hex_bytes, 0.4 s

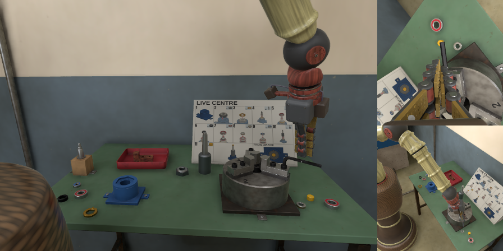R 303 234 559, 26 91 32, -64 41 -65, 0. Base. Camera 1168, 0 28 96, 100 1 0

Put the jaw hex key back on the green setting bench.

80D87F7DEAE07B27B3D55800800800
